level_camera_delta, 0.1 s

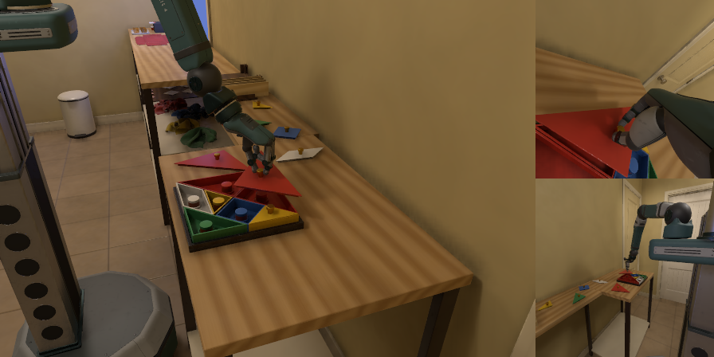R -19 430 832, 6 100 3, 89 -4 -46, 4, tips 15 33 124, 16 59 126, 7 45 62. Base. Camera 532, 0 48 88, 100 1 0

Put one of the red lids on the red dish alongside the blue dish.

R500501501501502497496t502515496i502485495m500500500 B500500500
